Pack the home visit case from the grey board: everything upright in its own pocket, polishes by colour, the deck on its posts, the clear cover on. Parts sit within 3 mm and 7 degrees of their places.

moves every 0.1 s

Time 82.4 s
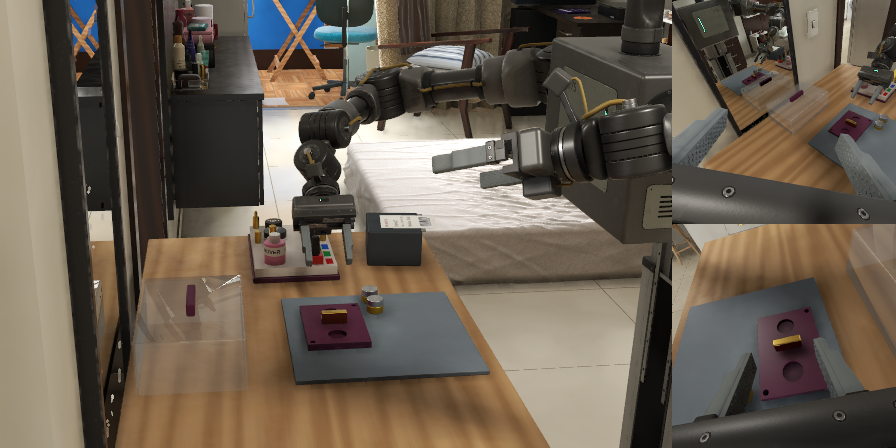C520 R499661627511557419401500487059e526609736 L539587524420532550559538571110e633612479

R506528464
R505533465
R503533474
R502529484
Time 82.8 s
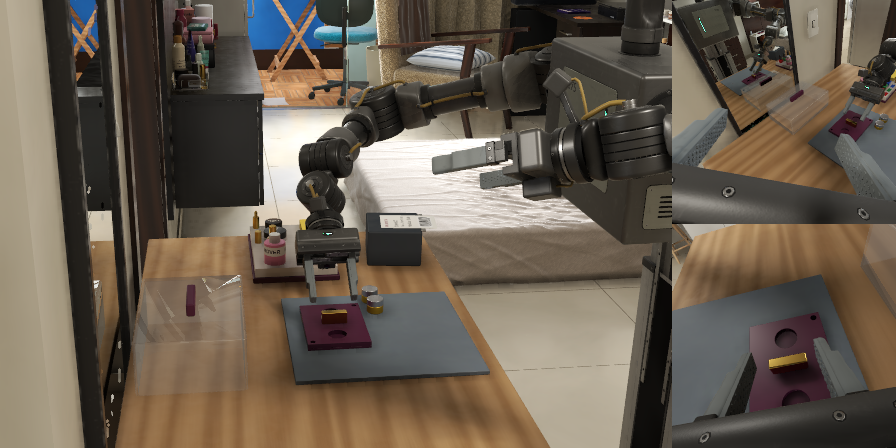C520 R501673614511557419401500487059e524617724 L539587523420532550559538571110e633612479

R501521493
R501514497
hold
hold
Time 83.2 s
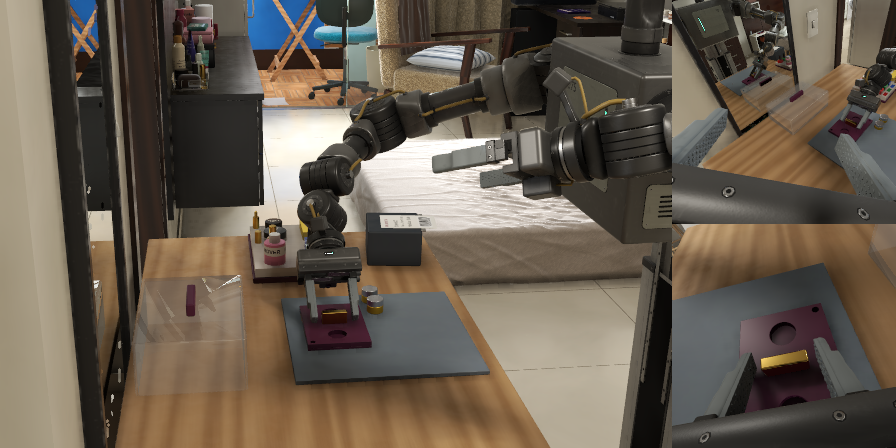C520 R502679612511557419401500487059e524621721 L539587524420532550559538571110e633612479

hold
R500500500500500500477
hold
R500500500
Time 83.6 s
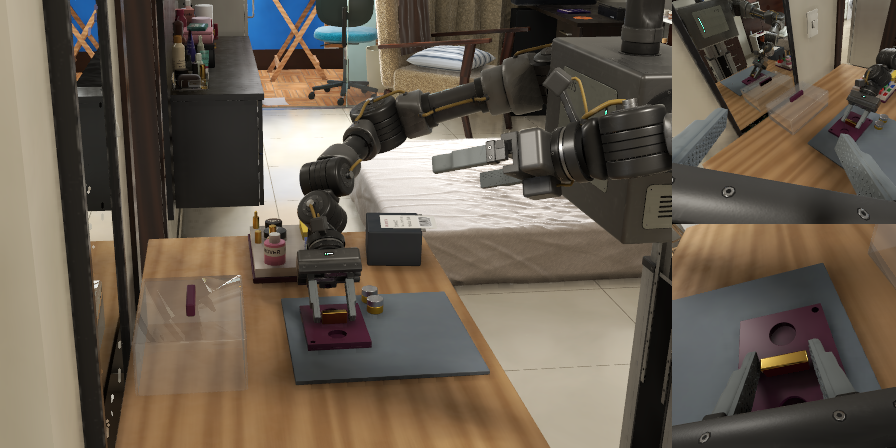C520 R502679612511557419401500487044e524621721 L539587524420532550559538571110e633612479

hold
hold
hold
R500500500500500500490
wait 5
R500484502500501500500
R499467505500502500500
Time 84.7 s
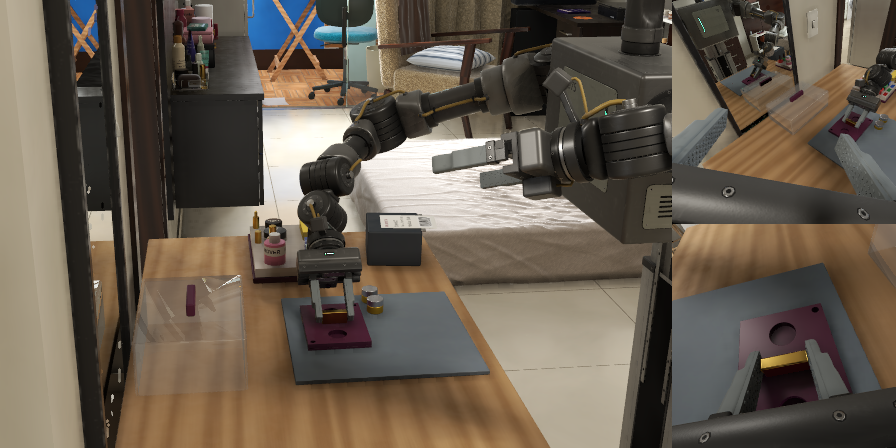C520 R502678612511557419401500487043e524621722 L539587524420532550559538571110e633612479

R495454515500507501500
R493455527500512500500
R489463537499516500500e511481543
R488474542499518500500
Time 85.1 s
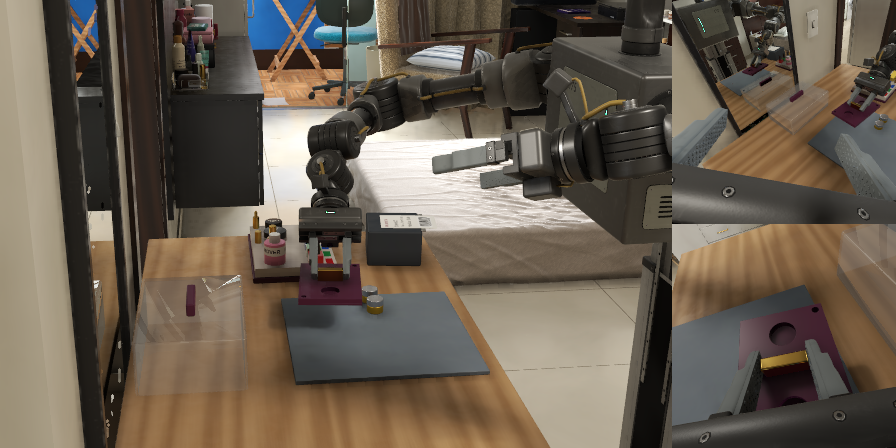C520 R499661621498557418400500502043e526612734 L539587524420532550559538571110e633612479

R487485544500519499500
R488491544500520499500
R487494544500520500500
R488497545500520500500
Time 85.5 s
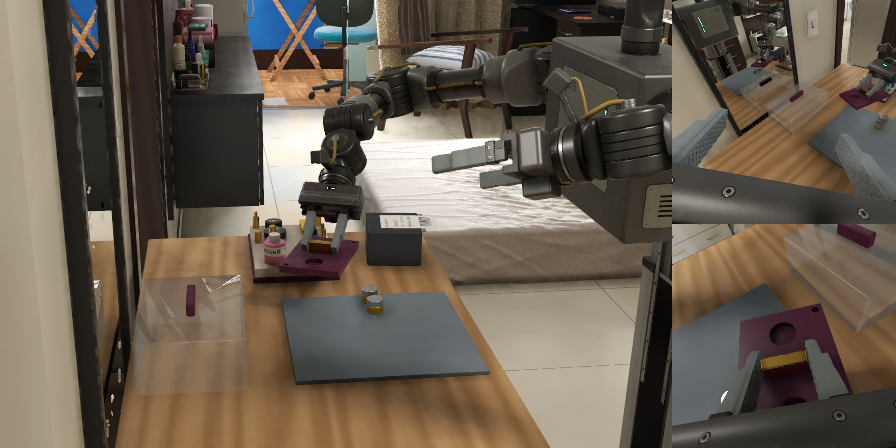C520 R494657638477557421404500529043e534610751 L539587524420532550559538571110e633612479

R487498546500520500500
R487499546500520500500
R487499545500520500500
R488498545500520500500
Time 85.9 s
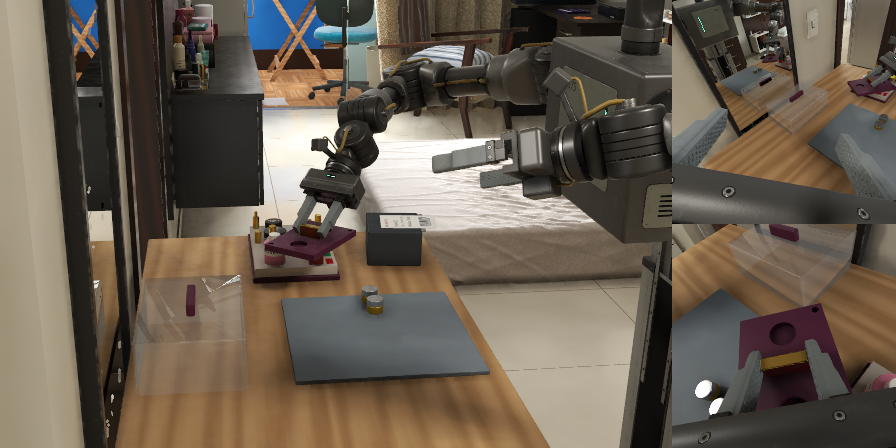C520 R489656656456557431416500554043e543610762 L539587524420532550559538571110e633612479

R488499546500520500500
R489498546500520500500e520492521
R488498547500520500500e519491519
R488498547500520500500
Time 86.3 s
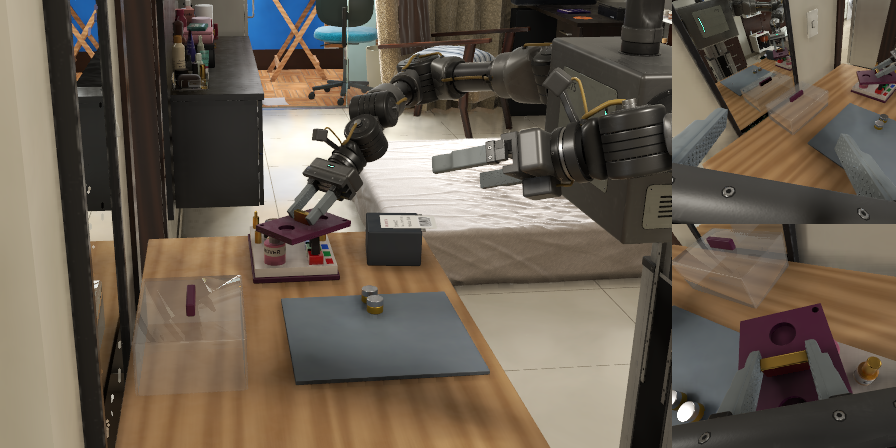C520 R484655675439557445434501575043e551607771 L539587524420532550559538571110e633612479

R489499547500520500500
R490499547500520500500
R490499548500520500500
R489500548500520500500
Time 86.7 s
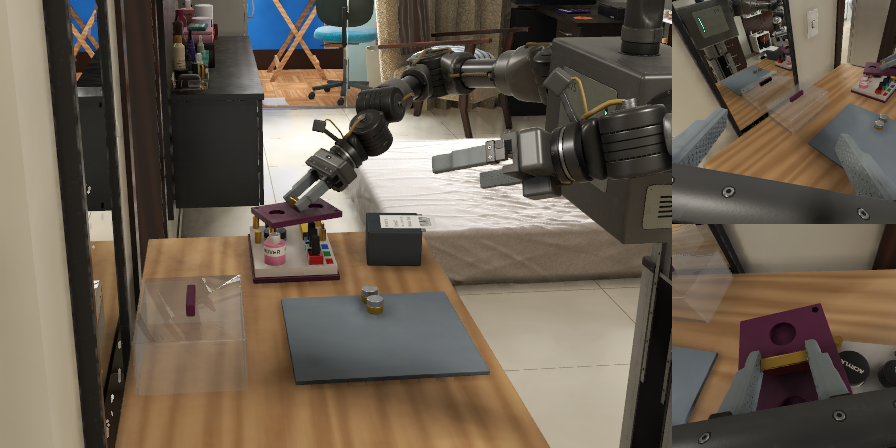C520 R480655691428557461453501588043e558605777 L539587524420532550559538571110e633612479

R489501547500520500500
R490503545500519500500
R493508538501516500500
R495514529501512500500
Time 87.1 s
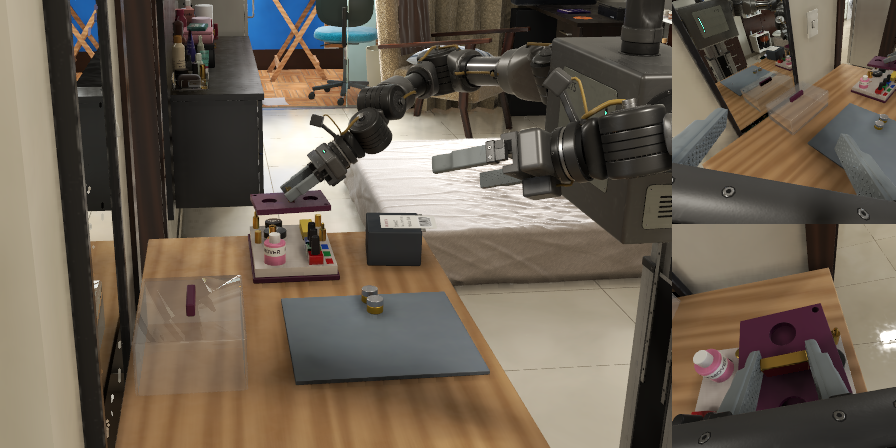C520 R476656711420557484481501598043e562604780 L539587524420532550559538571110e633612479

R497517515500507500500
R499516506e500503499
hold
R500502500
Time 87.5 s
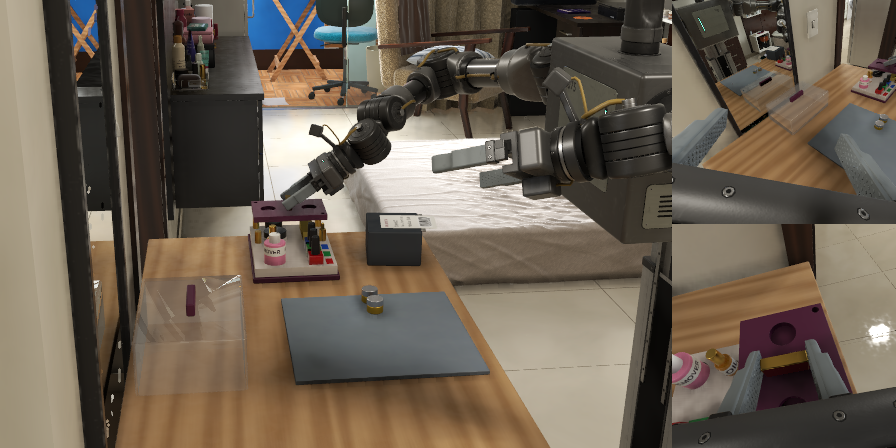C520 R475662715419557489487501599043e563605780 L539587524420532550559538571110e633612479

hold
hold
hold
R500502500
R501504500
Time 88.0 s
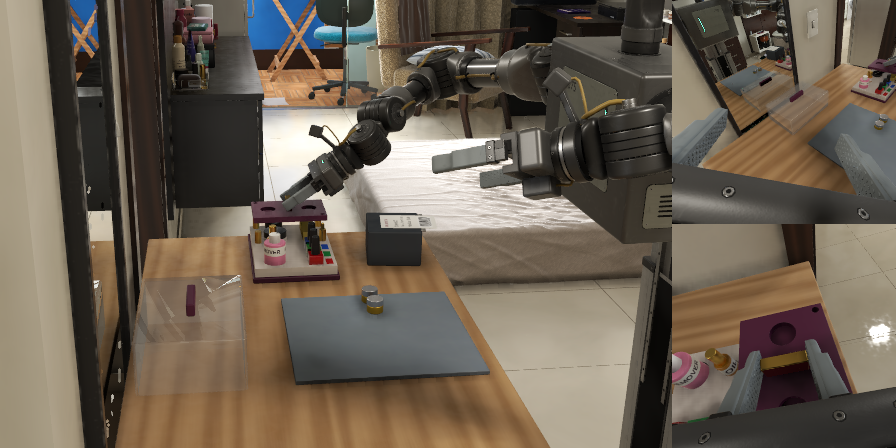C520 R475663715419557489487501599043e563606780 L539587524420532550559538571110e633612479

R501506500
R500507500
R500507500
R500507499
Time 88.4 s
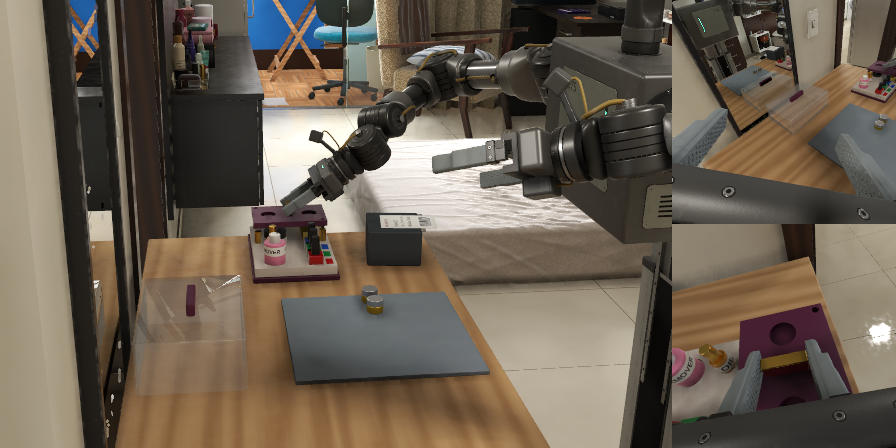C520 R475666715419557489487501599043e563607779 L539587524420532550559538571110e633612479

R500507500
R500507500
hold
hold
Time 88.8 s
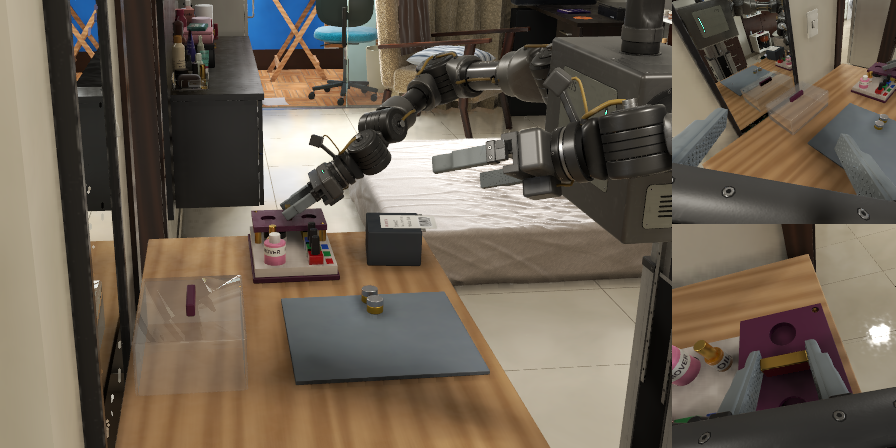C520 R475668715419557489487500599043e563608779 L539587524420532550559538571110e633612479

hold
R500501500500500500510
R500501500500500500508
hold
hold
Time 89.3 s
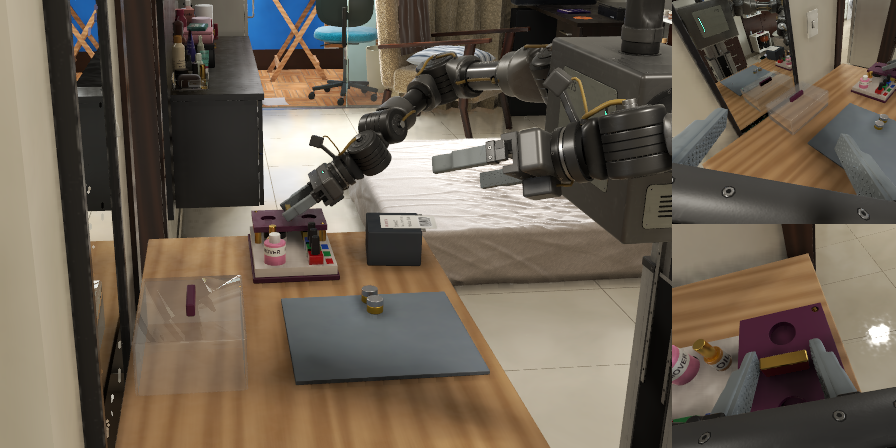C520 R475668715419557489487500599051e563608779 L539587524420532550559538571110e633612479

hold
hold
R501487500
R502474498500499500500
R508470486500494500500
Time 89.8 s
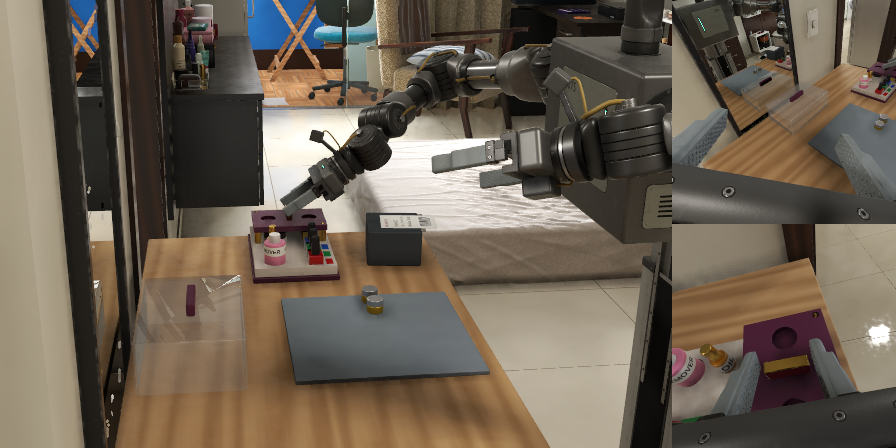C520 R475665715419557489487500599051e563606780 L539587524420532550559538571110e633612479

R517478473500488499500
R524488463501484499500
R527495458501482499494
R529500456501480499500
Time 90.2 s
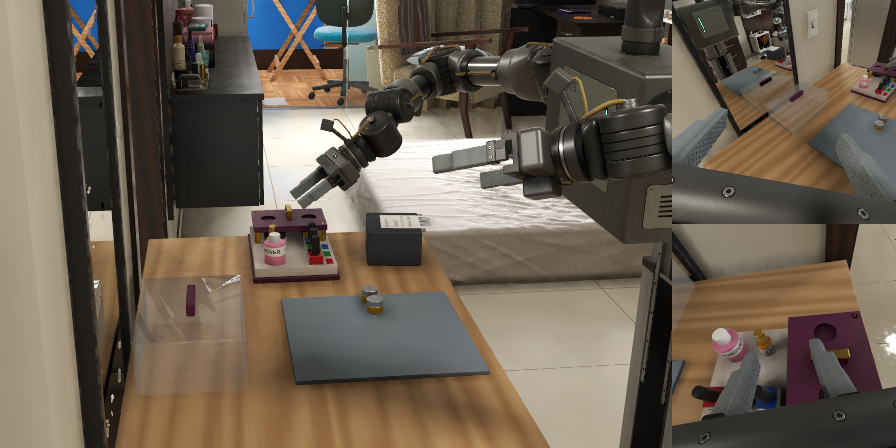C520 R483657702423558474468500595051e563604780 L539587524420532550559538571110e633612479

R529501455500480499500
R529502456500480499500
R529503457500480499500e491503494
R530503457501480499500
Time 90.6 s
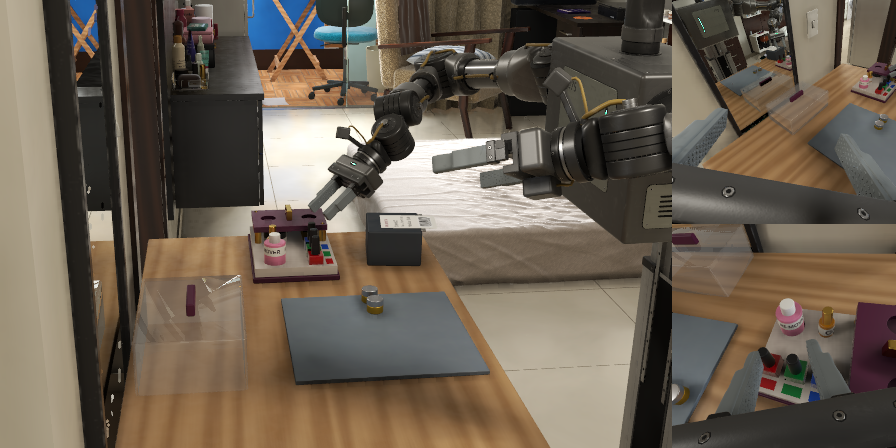C520 R495658685434559454443500582045e560606778 L539587524420532550559538571110e633612479

R530502457501481499500
R530502456500480499500
R530503457500480499500
R530503459501481499500
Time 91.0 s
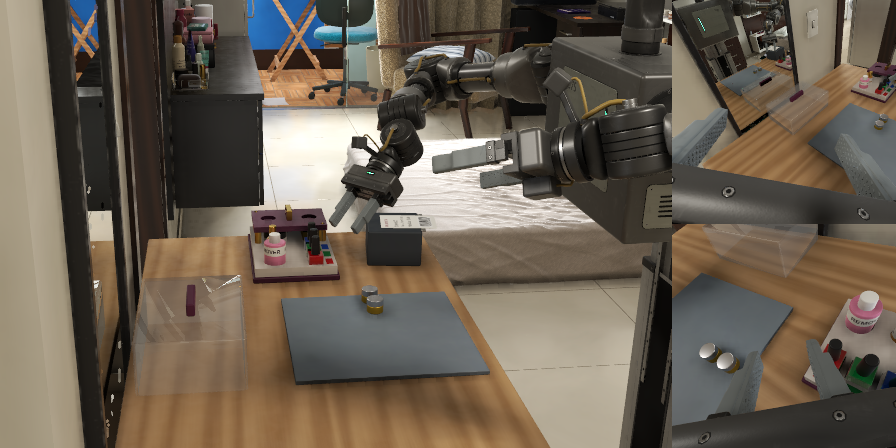C520 R507659668449560439423500564045e554609773 L539587524420532550559538571110e633612479

R530503460501481499500
R526502464500483499500e481505481
R522502470500486499500e483503483
R516501478500490500500e487501487
